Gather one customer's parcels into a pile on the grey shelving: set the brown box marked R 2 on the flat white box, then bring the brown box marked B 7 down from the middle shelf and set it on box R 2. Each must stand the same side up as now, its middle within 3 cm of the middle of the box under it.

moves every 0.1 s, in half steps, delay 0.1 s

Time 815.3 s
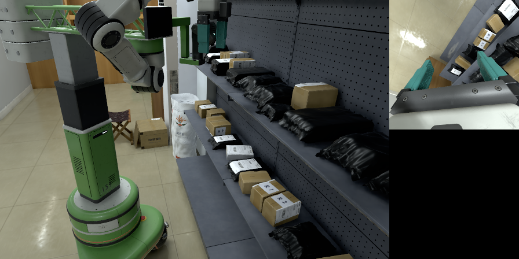C525 R512531448500600500552500586094e440514429

hold
R503516496
R505542488502500499500
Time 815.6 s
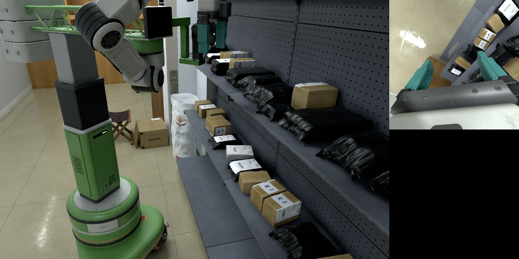C525 R512532448500600500552500586094e440514429

R512572480503498496500
R517594477503496494500
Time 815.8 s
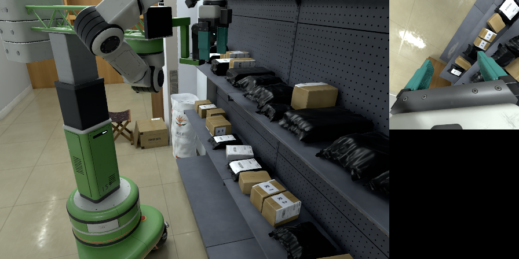C525 R513537446500600500552500586094e439517427

R523606479503496494500
R525608482503498494500e492564472
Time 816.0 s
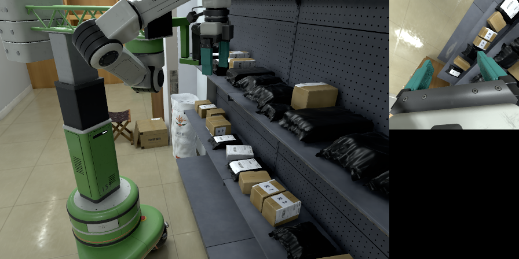C525 R515548443502600502550497587094e439524423

R526608484502498495500e484540486
R527608486501496493500e486542487
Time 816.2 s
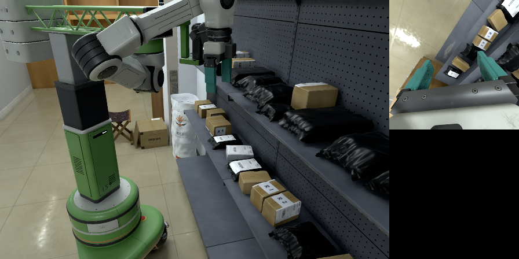C525 R518560442504600503549495587094e438531420

R526608489503496492500e494560480
R526610493502496490500e500572479
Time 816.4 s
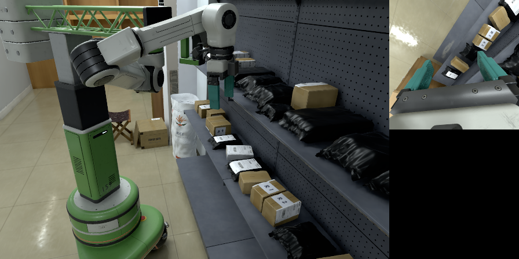C525 R520572440507600504548494588094e437535419

R525610496500494491500
R525610496500494491500
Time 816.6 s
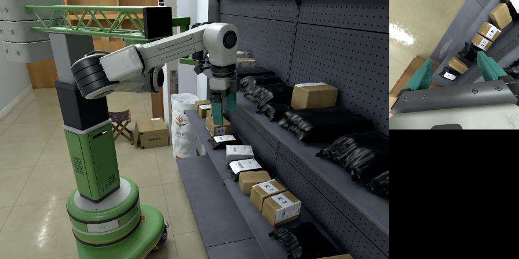C525 R523583440510599504546492588094e436543416

R523610497499494489500
R521610500499492489500e498584492
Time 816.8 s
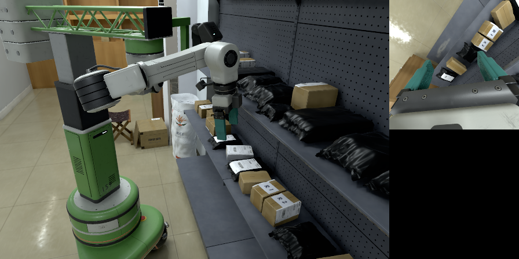C525 R525592439512599505544490589094e437551414

R520610503496490488500
R520610503495490487500e495606503
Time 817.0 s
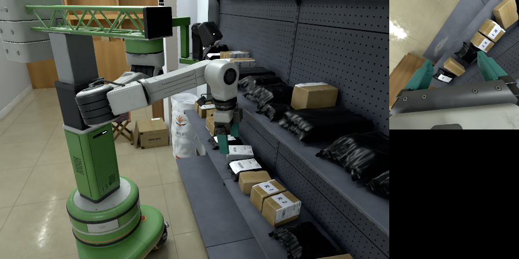C525 R528607439516599505541489591094e437561413

R519610506495488487500e493606508
R521606509494486485464
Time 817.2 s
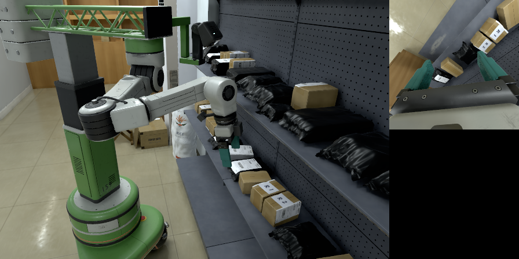C525 R530619440521598504536488592094e436571413

R527602513493484483500
R535600520492484481500
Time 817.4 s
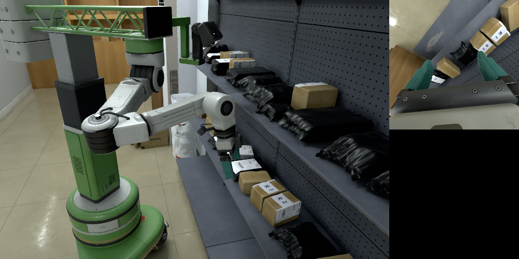C525 R533630441526597504530488595094e436582415

R547598525492482481500e511582521
R557594527492478481500e522574520
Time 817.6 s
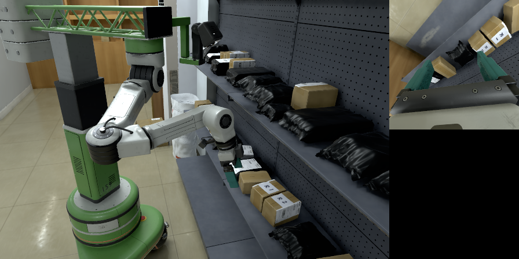C525 R536638443530595503525489596094e436591417

R566588526492474481500e534566521
R574580529493472483500
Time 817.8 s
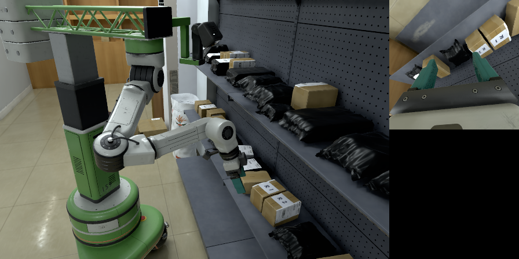C525 R543651446538592504514490598071e438599419

R579572535493470483500
R585566541493466483500
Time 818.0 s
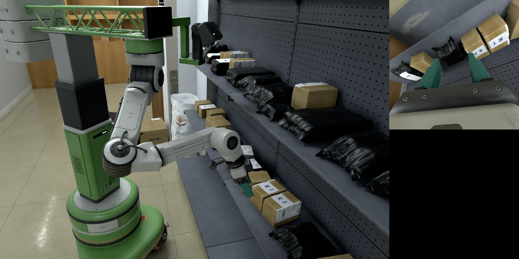C525 R551659450543590506503492600058e443605421

R588558547493466483500
R588552551495466482500e574526515
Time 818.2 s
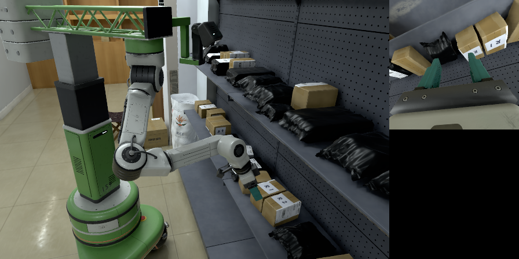C525 R560666455547588510490494599058e449610423

R582546556496466484500
R575540556497468486500
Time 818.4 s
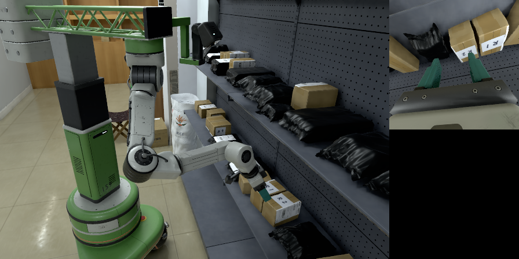C525 R569672461551585515477497597058e457614425

R562530549500476487500
R545520535500482491500
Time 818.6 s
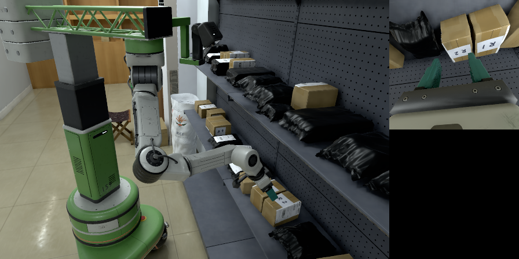C525 R577676467552583520466499594058e464615427

R526510520500490496500
hold
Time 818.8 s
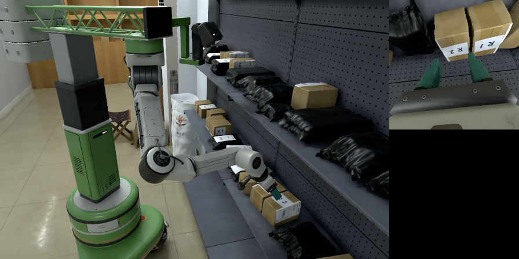C525 R581678470553581523460500592058e469617429

hold
R501498497
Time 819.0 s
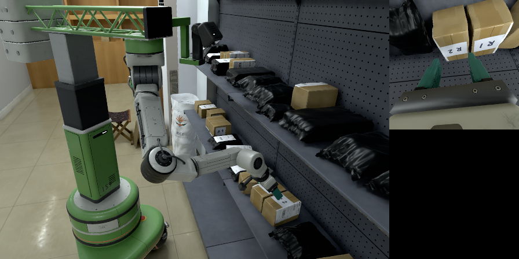C525 R581678471554581523460500592058e470617429

hold
R505500502
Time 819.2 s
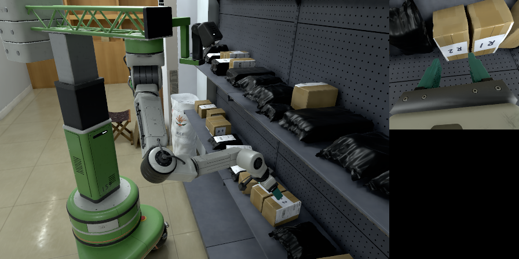C525 R582678470554581523460500592058e470617429

R518508509497500504500
R534518518497500506500
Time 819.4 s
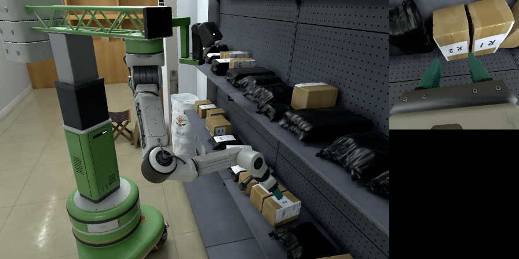C525 R582678471553581523460500592058e471617429

R548528522496500509500
R553532524495500512500e581492525
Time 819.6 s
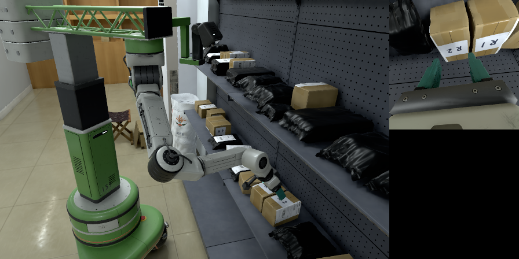C525 R587681473551583522460500592058e476617431

R545536521496500509500e570494526
R534536514498500505500
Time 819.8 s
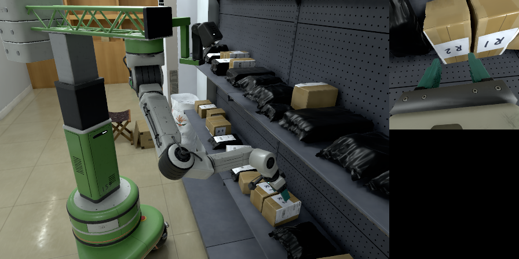C525 R592685475547586521460500592058e484617433

R518532509499500503500
R506524503
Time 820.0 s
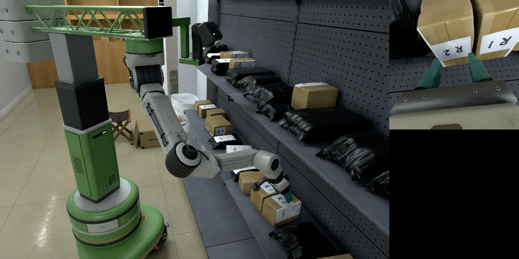C525 R595689477546587521460499592058e490617436

R501518502
R502516499
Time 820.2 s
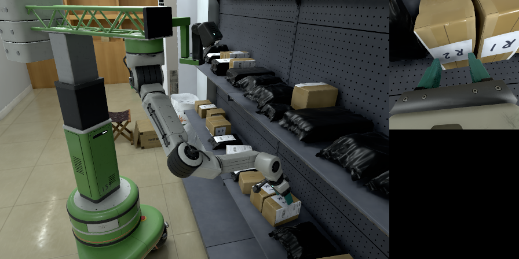C525 R596691477546587520460500592058e491618437

R503512496
R504510491
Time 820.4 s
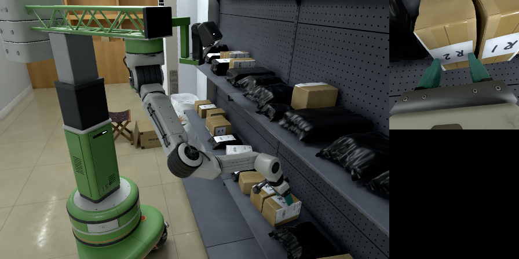C525 R596691477546586520460500592058e491618438

R506510486
R507510483
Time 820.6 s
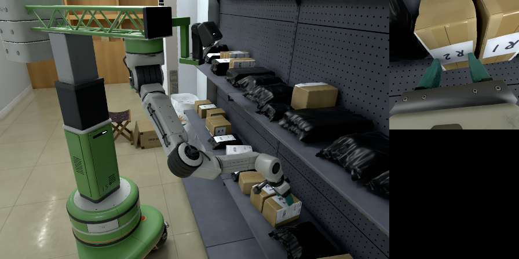C525 R597691476546586520460500591058e491618438

R506510481
R505508484500500500536
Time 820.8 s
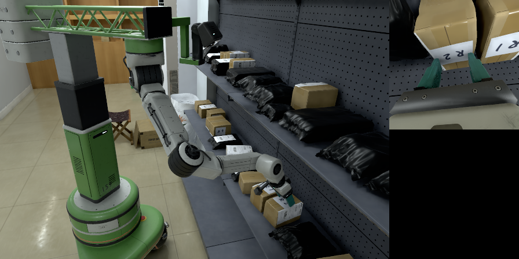C525 R597691475546586520459500591058e492618438

R501498488
R498490492501502497500
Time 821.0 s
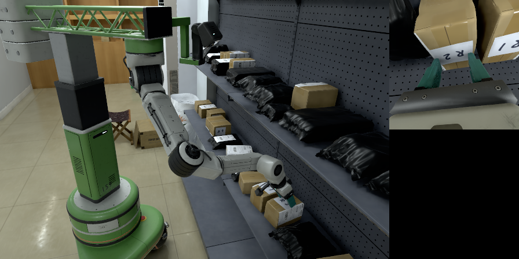C525 R598691474546586521459500591058e492617438

R497482499506500486500
R497480504513500473500
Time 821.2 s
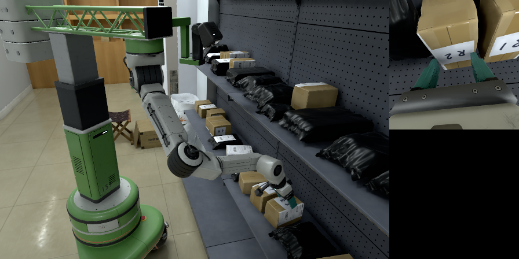C525 R598691473547586520460500592068e491617437

R495486503515500465500
R496492500516500462500
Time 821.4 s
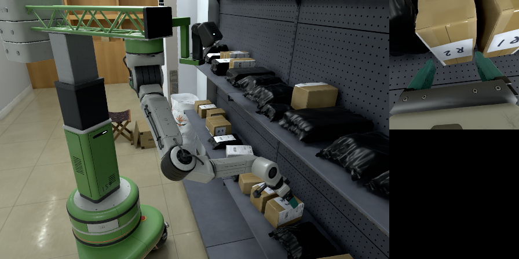C525 R597688473557578525460500592090e485620437

R497494499516500462500
R496496497515500467500
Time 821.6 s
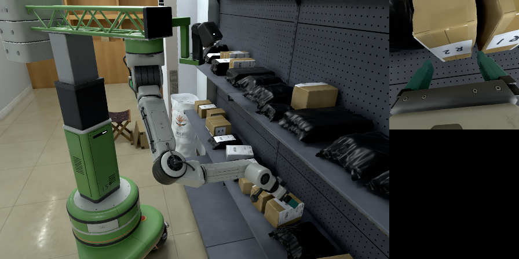C525 R597688473567568530460500591094e478626438

R497498499509500479500
hold
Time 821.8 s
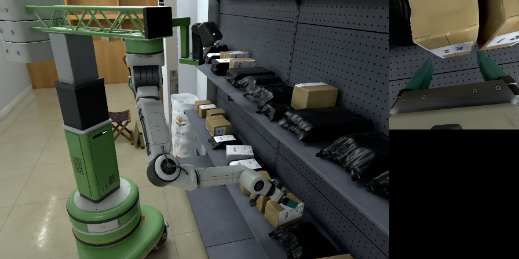C525 R597687473574559533460500591094e472630440

hold
hold
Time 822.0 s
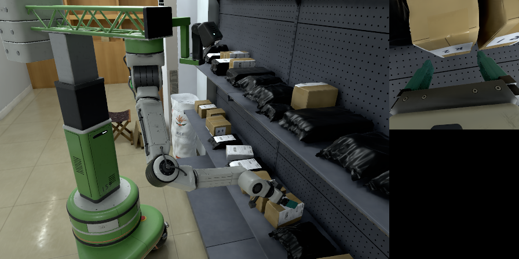C525 R597687473575557533460500591094e471631440

R503508501
R505518504
R505522504
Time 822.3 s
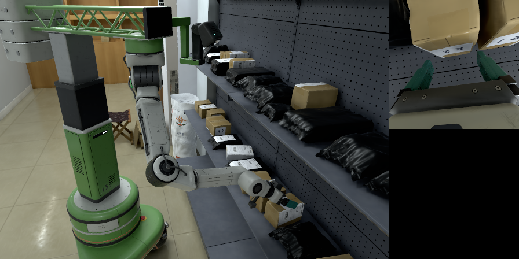C525 R597688473575557533460500591094e471631441

R503520501500500500486
R500514500
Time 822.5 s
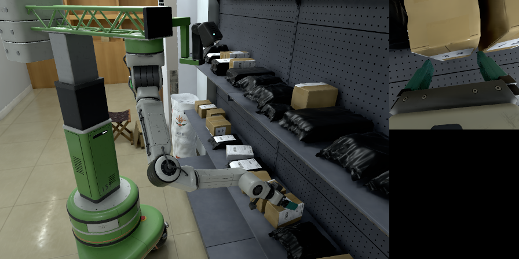C525 R597691474575557533460500591094e472631442

R500508500
R500504500
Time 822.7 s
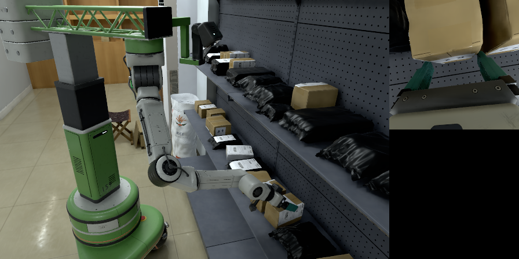C525 R597692474575557533460500591094e473632442

hold
hold
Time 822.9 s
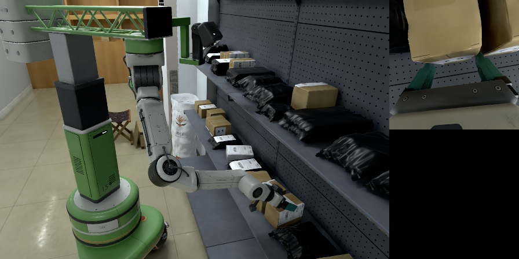C525 R597693474575557533459500591085e473632442

R499474498
R499444498498500501495
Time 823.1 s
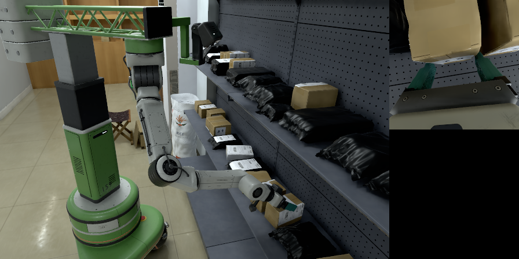C525 R597693474575557533459500591084e473632442

R500410500e490474472
R498398505e490470469
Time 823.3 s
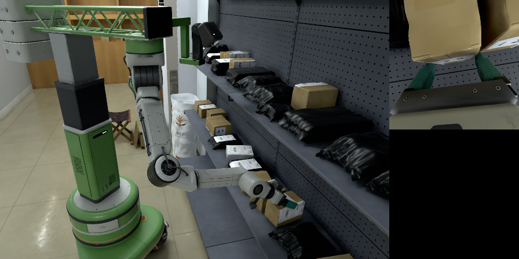C525 R597687474575558533460500591084e472631441

R495398525502502499500e488490486
R491414552502504499500e489516513
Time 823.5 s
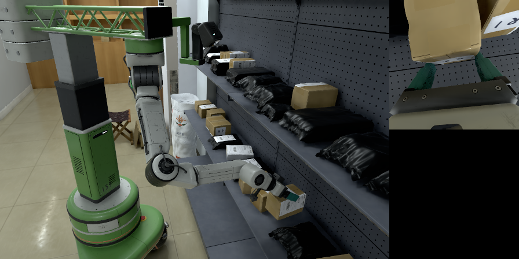C525 R597677474575558533460501591084e471627437

R489448578502508499500e490548546
R489476594501512497500e495568573
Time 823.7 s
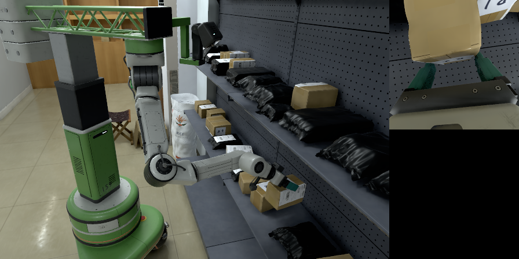C525 R596668479575558532461500592084e470629438

R491494604501516497500
R496498604500518500500
